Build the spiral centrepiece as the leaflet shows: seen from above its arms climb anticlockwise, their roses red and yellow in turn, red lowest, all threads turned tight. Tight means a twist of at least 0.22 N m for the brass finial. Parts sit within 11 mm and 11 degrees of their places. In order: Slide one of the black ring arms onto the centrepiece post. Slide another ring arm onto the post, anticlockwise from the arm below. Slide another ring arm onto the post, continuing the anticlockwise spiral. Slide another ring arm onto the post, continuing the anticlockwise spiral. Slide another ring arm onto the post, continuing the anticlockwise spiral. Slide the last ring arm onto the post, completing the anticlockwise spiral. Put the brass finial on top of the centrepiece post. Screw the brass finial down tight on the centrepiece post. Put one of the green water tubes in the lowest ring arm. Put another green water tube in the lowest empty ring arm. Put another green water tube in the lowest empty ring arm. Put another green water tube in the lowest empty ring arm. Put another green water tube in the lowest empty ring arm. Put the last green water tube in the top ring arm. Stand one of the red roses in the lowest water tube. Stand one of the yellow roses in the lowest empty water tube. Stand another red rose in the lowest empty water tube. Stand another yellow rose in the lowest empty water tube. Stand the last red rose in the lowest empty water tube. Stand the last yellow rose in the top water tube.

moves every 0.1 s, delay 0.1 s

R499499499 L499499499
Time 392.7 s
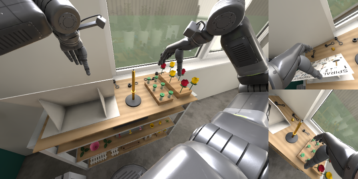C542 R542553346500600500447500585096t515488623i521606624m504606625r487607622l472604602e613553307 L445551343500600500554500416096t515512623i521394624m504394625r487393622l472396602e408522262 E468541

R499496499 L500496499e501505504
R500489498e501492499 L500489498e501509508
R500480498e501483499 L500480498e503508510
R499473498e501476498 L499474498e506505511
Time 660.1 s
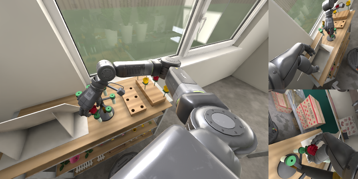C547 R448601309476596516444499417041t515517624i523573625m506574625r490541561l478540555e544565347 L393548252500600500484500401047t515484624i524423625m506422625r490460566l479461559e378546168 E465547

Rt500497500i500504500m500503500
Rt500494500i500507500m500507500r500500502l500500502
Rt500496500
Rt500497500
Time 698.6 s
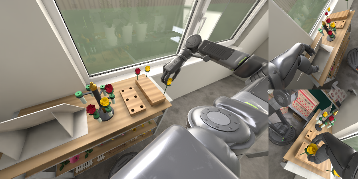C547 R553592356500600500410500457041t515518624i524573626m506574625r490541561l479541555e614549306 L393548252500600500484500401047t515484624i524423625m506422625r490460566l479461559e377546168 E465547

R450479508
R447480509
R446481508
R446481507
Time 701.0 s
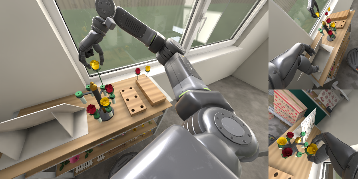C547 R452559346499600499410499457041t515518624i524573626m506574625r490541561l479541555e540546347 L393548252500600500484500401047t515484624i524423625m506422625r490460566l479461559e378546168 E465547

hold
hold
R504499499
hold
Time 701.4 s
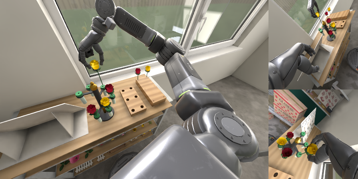C547 R452559346499600499410499457041t515518624i524573626m506574625r490541561l479541555e540546347 L393548252500600500484500401047t515484624i524423625m506422625r490460566l479461559e378546168 E465547

hold
hold
R501499500499500501500
hold
R501500500499500501500
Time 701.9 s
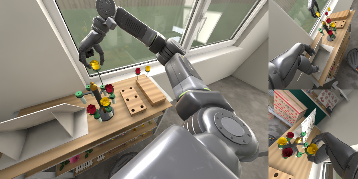C547 R453559346498600498410498457041t515518624i524573626m506574625r490541561l479541555e541546347 L393548252500600500484500401047t515484624i524423625m506422625r490460566l479461559e378546168 E465547

R501500500499500501500
hold
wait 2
R501500499
R501502499
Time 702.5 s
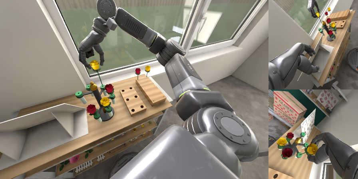C547 R453559346498600497410497457041t515518624i524573626m506574625r490541561l479541555e541547347 L393548252500600500484500401047t515484624i524423625m506422625r490460566l479461559e378546168 E465547

R501503499
R501504500
R501505500
R502507500
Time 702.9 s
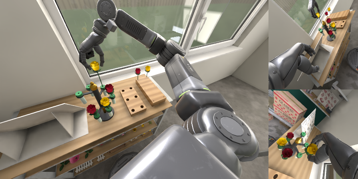C547 R452561346498600497410497457041t515518624i524573626m506574625r490541561l479541555e541548347 L393548252500600500484500401047t515484624i524423625m506422625r490460566l479461559e378546168 E465547

R502509499
R502514500499500501500
R502520500
R502523500
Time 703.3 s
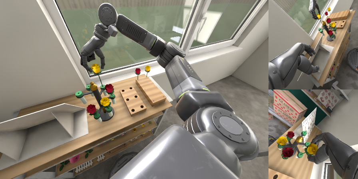C547 R452565346497600497410496457041t515518624i524573626m506574625r490541561l479541555e543550348 L393548252500600500484500401047t515484624i524423625m506422625r490460566l479461559e378546168 E465547

R502524500
R502524500e506509500
R502523500
R501518499
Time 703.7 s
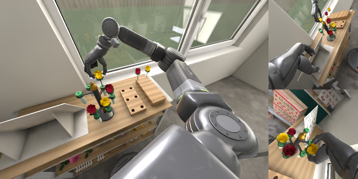C547 R453575346497600496410496457041t515518624i524573626m506574625r490541561l479541555e545556348 L393548252500600500484500401047t515484624i524423625m506422625r490460566l479461559e378546168 E465547

R501512500
R501505500
hold
hold
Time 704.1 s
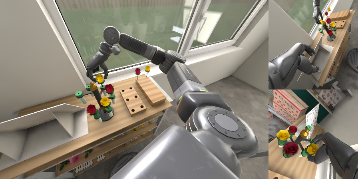C547 R453581346497600496410495457041t515518624i524573626m506574625r490541561l479541555e546558348 L393548252500600500484500401047t515484624i524423625m506422625r490460566l479461559e378546168 E465547

Rt500502500m500499500
Rt500499500i499500500m500499500
Ri500501500m500501500
Rt500498500i500502500m500502500
Rt500498500i500503500m500503500
Rt500497500i500504500m500503500
Rt500495500i500507500m500507500r500500502l500500501
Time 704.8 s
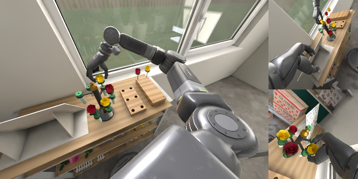C547 R453581346497600496410496457046t515515624i524576626m506576625r490541561l479541555e546558348 L393548252500600500484500401047t515484624i524423625m506422625r490460566l479461559e378546168 E465547

Rt500496500l500499503
Rl500498503
Rr500500502l501499503
R502496500r500500502l500500502
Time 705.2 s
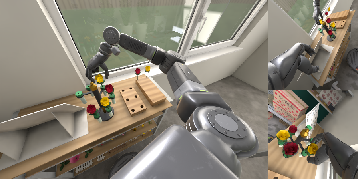C547 R453581346497600496410495457056t515511624i524582626m506582625r490541563l478539558e546558348 L393548252500600500484500401047t515484624i524423625m506422625r490460566l479461559e378546168 E465547

R502489500r500500502
R501480500l500500501
R501472499
R503472502500501500500
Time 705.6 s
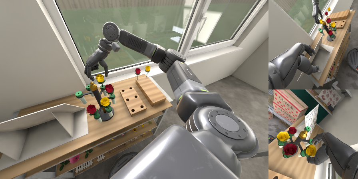C547 R453576346497600496410495457056t515511624i524582626m506582625r490541565l478539560e546557348 L393548252500600500484500401047t515484624i524423625m506422625r490460566l479461559e378546168 E465547

R508480507500502500500
R517488516500504500500
R527492526500507500500
R535493535501509499500t500497500i500503500m500503500e526495498
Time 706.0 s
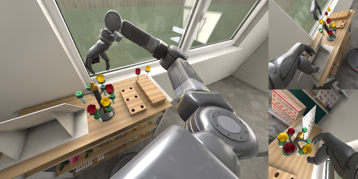C547 R457569351497600496408496460056t515511624i524582626m506582625r490541566l478539560e547553348 L393548252500600500484500401047t515484624i524423625m506422625r490460566l479461559e378546168 E465547

R540495540501510499500e528494497
R541496542501511499500e527496496
R541497542500511499500e524498496
R540497542501511499500
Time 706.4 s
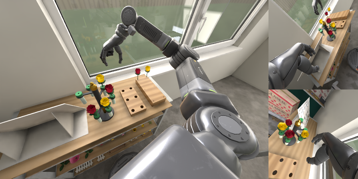C547 R472567367498600498403497475062t515508624i524585626m506585625r490541566l478539560e557551346 L393548252500600500484500401047t515484624i524423625m506422625r490460566l479461559e378546168 E465547

R540498542501511499500
R541502542501511499500
R541506542501511499500
R539512540501510499500
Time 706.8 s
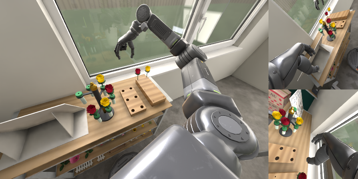C547 R489567385498600499401498490062t515508624i524585626m506585625r490541566l478539560e564551345 L393548252500600500484500401047t515484624i524423625m506422625r490460566l479461559e378546168 E465547

R536519538501510499500e510502498
R532529534501509499500
R528538528501507499500
R520544520500505499500
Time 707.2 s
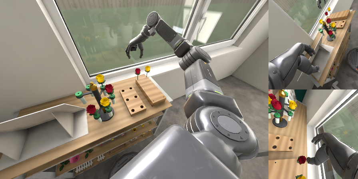C547 R503577400499600499400499503062t515508624i524585626m506585625r490541566l478539560e568553344 L393548252500600500484500401047t515484624i524423625m506422625r490460566l479461559e378546168 E465547

R513547513500504499500
R506542506
R503530502
R500516499
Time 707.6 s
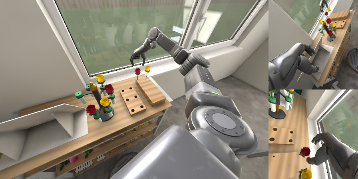C547 R508595405500600499400500508062t515508624i524585626m506585625r490541566l478539560e571560342 L393548252500600500484500401047t515484624i524423625m506422625r490460566l479461559e378546168 E465547

R500506499
R500500499
hold
R500499499
hold
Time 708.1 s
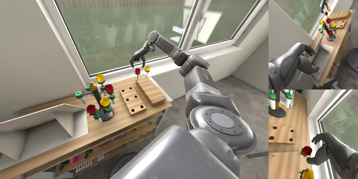C547 R508598405500600499400500508062t515508624i524585626m506585625r490541566l478539560e571561342 L393548252500600500484500401047t515484624i524423625m506422625r490460566l479461559e378546168 E465547

hold
R500499499
R499499499
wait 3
R500504499
R501511498
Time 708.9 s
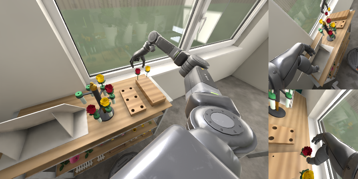C547 R507598405500600499400500508062t515508624i524585626m506585625r490541566l478539560e571562342 L393548252500600500484500401047t515484624i524423625m506422625r490460566l479461559e378546168 E465547

R501518498e505503497
R501521499t500504500i500498500m500497500
R500519499t500506500i500496500m500495500
R500515499t500506500i500496500
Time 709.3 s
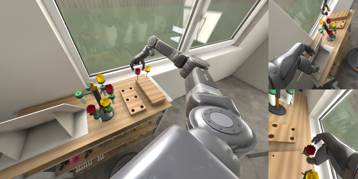C547 R508606405500600499400500508059t515510624i524584626m506584625r490541566l478539560e572563342 L393548252500600500484500401047t515484624i524423625m506422625r490460566l479461559e378546168 E465547

R500507499t500505500i500495500m500495500
Rt500504500i500495500m500495500
R500499499t500504500i500495500m500495500
Rt500504500i500495500m500495500
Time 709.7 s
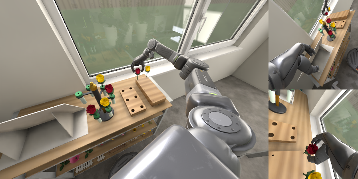C547 R508609405500600499400500508047t515516624i524578626m506578625r490541566l478539560e572565341 L393548252500600500484500401047t515484624i524423625m506422625r490460566l479461559e378546168 E465547

Rt500499500i500495500m501500500
Ri500494500
Rt500503500i500499500m500498500l500500499
Rt501506500r500500498l500500498
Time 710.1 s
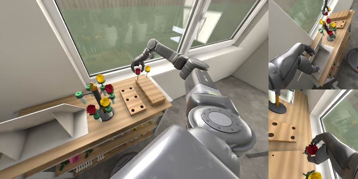C547 R508609405500600499400500508046t515514624i524573626m507577625r490541566l478539560e572565341 L393548252500600500484500401047t515484624i524423625m506422625r490460566l479461559e378546168 E465547

Rt501507499i500500499m500497499r500500497l501500497
Ri500498499m500497499
Ri500497499r500500497l501501498
Rt500504500l500501498
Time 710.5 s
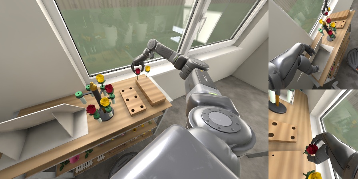C547 R508609405500600499400500508043t515517624i524574625m506575625r490541563l479539557e572565341 L393548252500600500484500401047t515484624i524423625m506422625r490460566l479461559e378546168 E465547

Rr500501498
hold
hold
R500498500
R500492500
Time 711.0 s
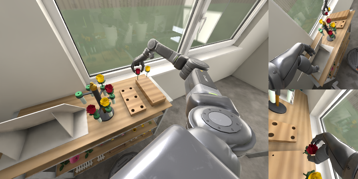C547 R508609405500600499400500508042t515517624i524574625m506575625r490541561l479540555e572565341 L393548252500600500484500401047t515484624i524423625m506422625r490460566l479461559e378546168 E465547

R500485499
R500475499
R500469499
R499467499
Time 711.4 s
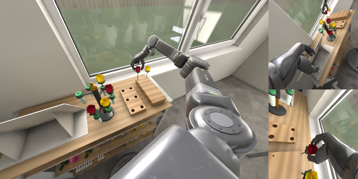C547 R508602405500600500400500508042t515517624i524574625m506575625r490541561l479540555e572563342 L393548252500600500484500401047t515484624i524423625m506422625r490460566l479461559e378546168 E465547

R496468498
R483470496
R469472493
R457475490
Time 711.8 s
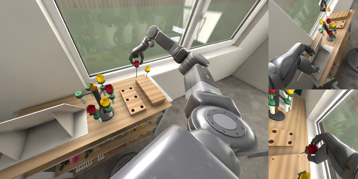C547 R503590404500600499400500508041t515518624i524574625m506574625r490541561l479540555e570559343 L393548252500600500484500401047t515484624i524423625m506422625r490460566l479461559e377546168 E465547

R451477487e474490507
R449478484e475488505
R450478482
R452477479501500501500
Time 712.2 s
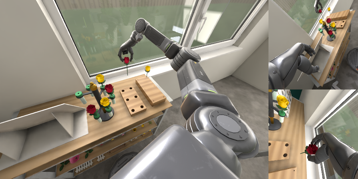C547 R484580398500600499400500508041t515518624i524574625m506574625r490541561l479540555e560554346 L393548252500600500484500401047t515484624i524423625m506422625r490460566l479461559e378546168 E465547

R454477475
R456476472
R459477469500500501500
R462476466t499504500e481486500
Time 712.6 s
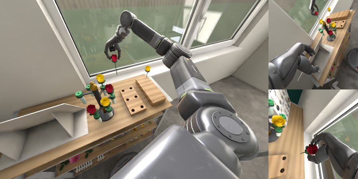C547 R465571388500600500400500507041t515518624i524574625m506574625r490541561l479540555e549550347 L393548252500600500484500401047t515484624i524423625m506422625r490460566l479461559e378546168 E465547

R464476462
R468476460
R471477457
R475478455
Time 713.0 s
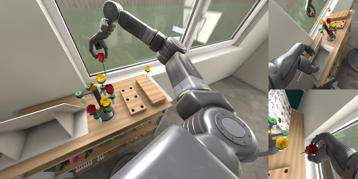C547 R450562373499600500400499508041t514518625i524573625m506574625r490541561l479540555e541545347 L393548252500600500484500401047t515484624i524423625m506422625r490460566l479461559e378546168 E465547

R477477453
R480478452499500501500e486486497
R482479451e487484496
R486485455
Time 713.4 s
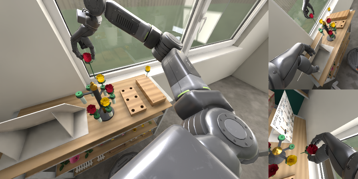C547 R440554354499600500400499508041t514518625i524573625m506574625r490541561l479540555e535540346 L393548252500600500484500401047t515484624i524423625m506422625r490460566l479461559e378546168 E465547

R489492461
R494500475
R498506488
hold
